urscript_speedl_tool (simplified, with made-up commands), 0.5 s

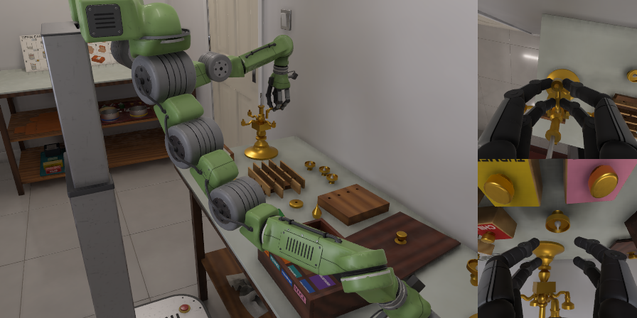R 356 644 599, 63 74 23, -35 1 94, 54, tips 18 -35 146, 18 35 147, -18 35 147, -18 -35 147. L 145 520 1645, -7 99 12, 52 14 -84, 12, tips 19 14 145, 18 -14 146, -18 -8 146, -18 11 147. Base. Camera 1495, -1 42 91, 100 2 0

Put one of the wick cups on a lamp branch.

right: speedl(in_tool([0.000, 0.000, 0.000, 0.00, 0.00, 0.00]), a=5)
right: rq_move(146)
right: set_thumb([0.000, 0.000, 0.000])
right: set_index([0.000, 0.000, 0.000])
right: set_middle([0.000, 0.000, 0.000])
right: set_ring([0.000, 0.000, 0.000])
left: speedl(in_tool([-0.011, -0.007, 0.009, -0.05, 0.04, 0.04]), a=5)
left: rq_move(255)
left: set_thumb([0.000, 0.000, 0.000])
left: set_index([0.000, 0.000, 0.000])
left: set_middle([0.000, 0.000, 0.000])
left: set_ring([0.000, 0.000, 0.000])
set_base([0.000, 0.000, 0.000])
